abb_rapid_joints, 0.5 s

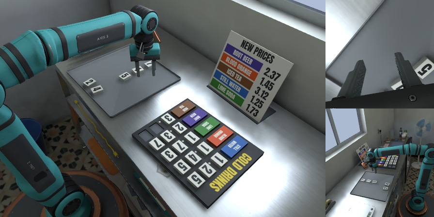R joints -6 -10 108 -1 82 -49, 545 50 76, -1 -1 -100, -82 57 0, 50. Camera 32 -648 730, 46 54 -70, 76 -65 0
MoveAbsJ [-6.1,-10.4,108.5,-0.6,82.3,-49.2], vmax, fine, tool0;
g_MoveTo 49.6;

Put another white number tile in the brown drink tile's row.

MoveAbsJ [-16.7,-5.4,105.4,-0.1,80.1,-65.4], vmax, fine, tool0;
